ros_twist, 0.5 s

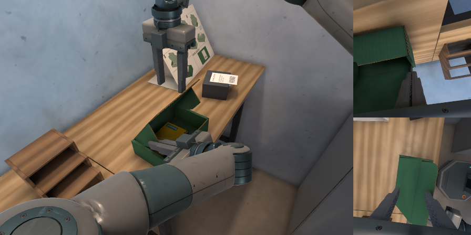R 659 -99 241, 0 0 -100, -100 4 0, 64. L 640 25 110, 90 -8 -42, 11 99 4, 2. Base. Camera 353 309 574, 43 -60 -67, -83 -56 -3

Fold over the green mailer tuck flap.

right_twist: {linear: {x: -0.042, y: 0.003, z: -0.045}, angular: {x: 0.00, y: 0.00, z: 0.00}}
right_gripper: {position: 0.064}
left_twist: {linear: {x: 0.000, y: 0.000, z: 0.000}, angular: {x: 0.00, y: 0.00, z: 0.00}}
left_gripper: {position: 0.000}
cmd_vel: {linear: {x: 0.000, y: 0.000}, angular: {z: 0.000}}
